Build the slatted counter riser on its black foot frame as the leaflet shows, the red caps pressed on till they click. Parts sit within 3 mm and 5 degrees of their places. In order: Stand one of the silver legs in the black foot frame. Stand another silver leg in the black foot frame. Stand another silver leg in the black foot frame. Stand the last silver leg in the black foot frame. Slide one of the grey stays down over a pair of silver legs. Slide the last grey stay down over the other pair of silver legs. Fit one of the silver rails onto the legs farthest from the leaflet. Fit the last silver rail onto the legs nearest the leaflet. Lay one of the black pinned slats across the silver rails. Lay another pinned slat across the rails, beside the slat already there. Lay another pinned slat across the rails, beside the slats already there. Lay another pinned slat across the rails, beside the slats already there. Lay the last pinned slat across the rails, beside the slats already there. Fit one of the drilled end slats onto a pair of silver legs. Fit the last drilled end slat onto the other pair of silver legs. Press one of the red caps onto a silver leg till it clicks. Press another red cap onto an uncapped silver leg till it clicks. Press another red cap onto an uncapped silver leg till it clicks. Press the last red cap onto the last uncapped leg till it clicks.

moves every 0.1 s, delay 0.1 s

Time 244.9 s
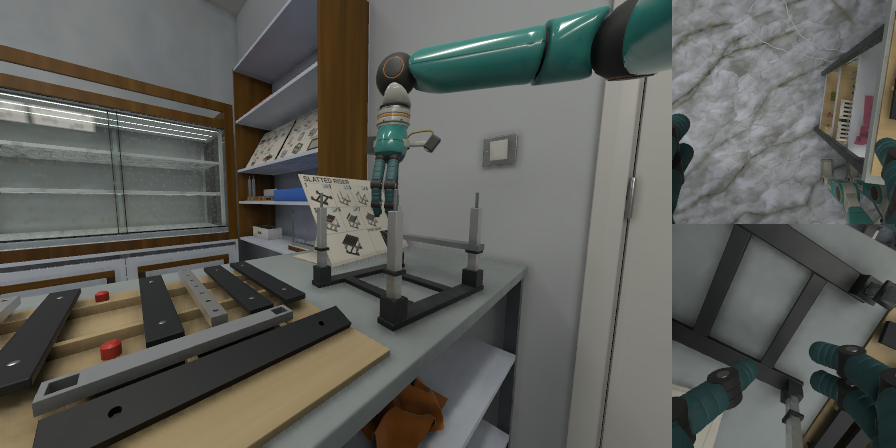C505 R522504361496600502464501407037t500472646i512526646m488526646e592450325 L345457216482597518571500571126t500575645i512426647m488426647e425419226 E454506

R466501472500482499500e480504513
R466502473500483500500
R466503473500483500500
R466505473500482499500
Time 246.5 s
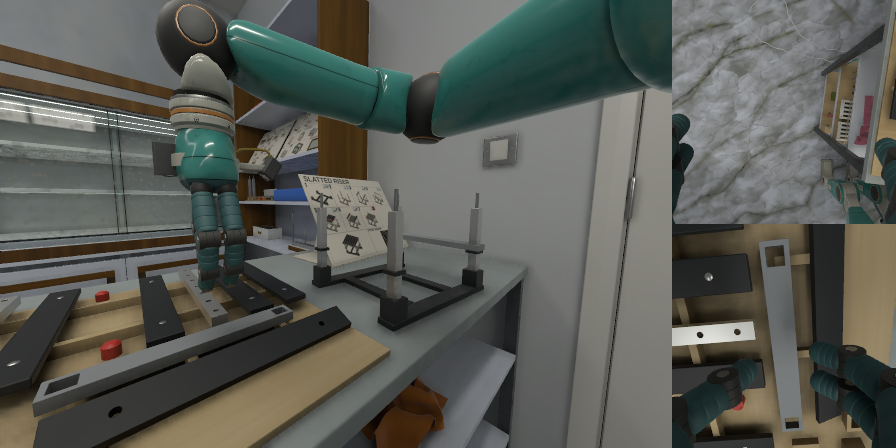C505 R464521314500600500564500423037t500472646i512526646m488526646e535466341 L345458216482597518571500571126t500575645i512426647m488426647e425419226 E454506

R496509497500498501500
hold
hold
hold
R499508501
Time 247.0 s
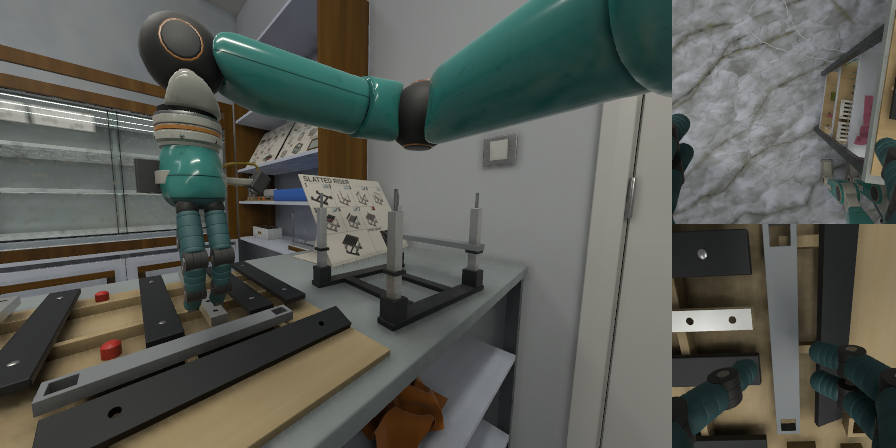C505 R462524313500600500566500425037t500472646i512526646m488526646e532468341 L345457216482597518571500571126t500575645i512426647m488426647e425419226 E454506

R499518502
R499524502e500509500
R499525501499501500500e501509500
R499521501
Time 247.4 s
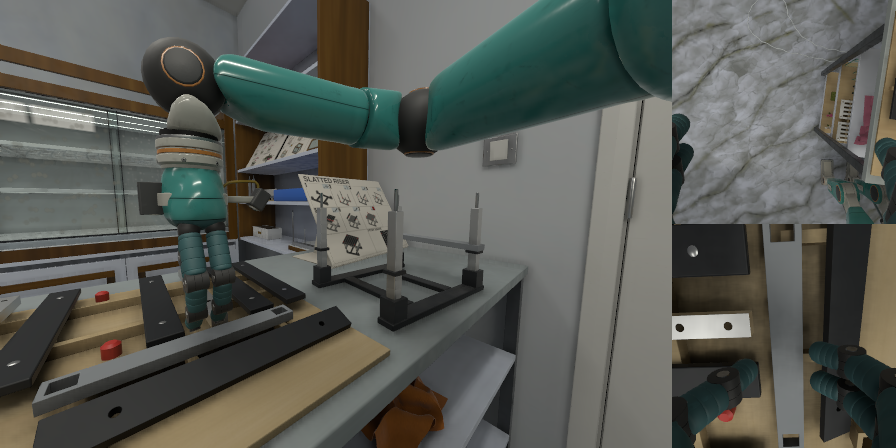C505 R462531314500600500566500425037t500472646i512526646m488526646e532471341 L345458216482597518571500571126t500575645i512426647m488426647e425419226 E454506

R500516500
R500508500
hold
hold
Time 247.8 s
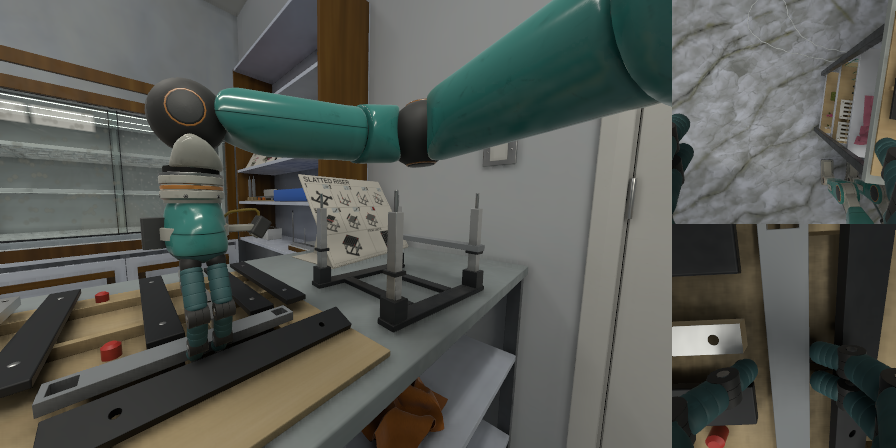C505 R461538314500600499565500424037t500472646i512526646m488526646e532475341 L345458216482597518571500571126t500575645i512426647m488426647e425419226 E454506

R501500499t500504500i500496500m500497501
Rt500505500m500496501
Rt500505500i500496500
Rt500505500i500495500m500495500
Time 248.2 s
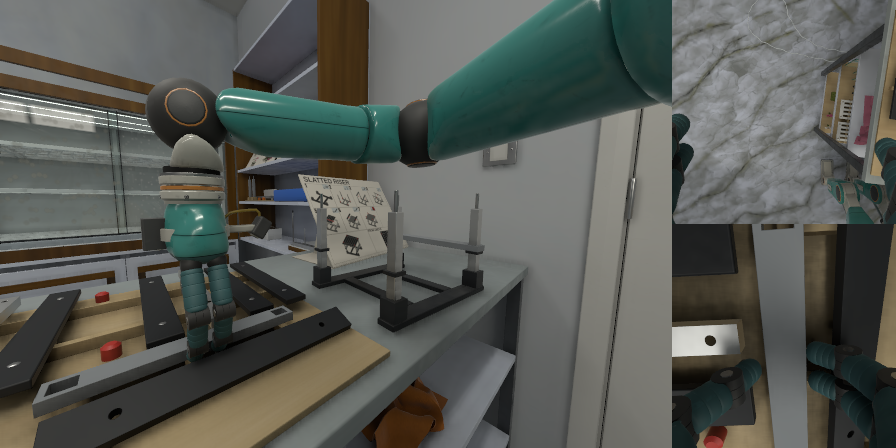C505 R462538313500600499565500424031t500476646i512523646m488525647e532475341 L345458216482597518571500571126t500575645i512426647m488426647e426419226 E454506

Rt500505500m500494500
Rt500505500i500495500m500494500
Rt500503499i500498499m500497499
Rt500508497i500494498m500493498
R500501500t500514494i500490496m500489496
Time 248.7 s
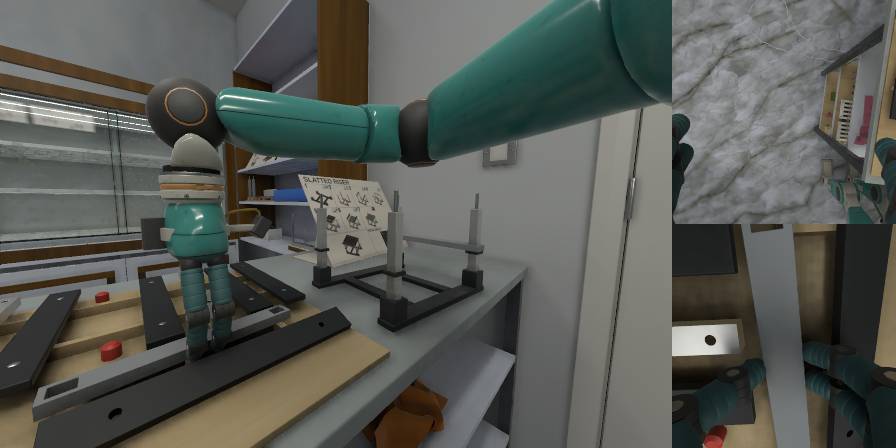C505 R462538313500600499565500424025t500479646i512520647m488522647e532475341 L345458216482597518571500571126t500575645i512426647m488426647e425419226 E454506

Rt500515494i500489496m500488496
Rt500515494i500488496m500487496
hold
hold
R500491500
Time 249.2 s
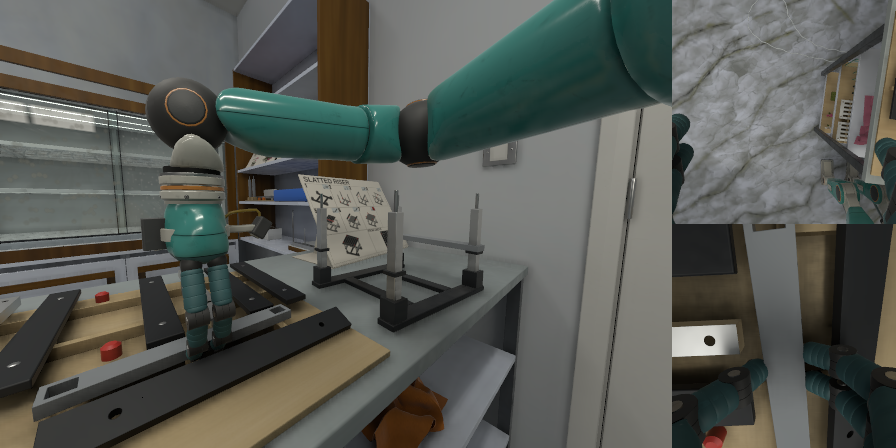C505 R462538313500600499565500424023t500480645i512520646m488521647e532475341 L345458216482597518571500571126t500575645i512426647m488426647e425419226 E454506

R501480500
R501473503500502500500
R502471506500504500500
R504468514500509500500
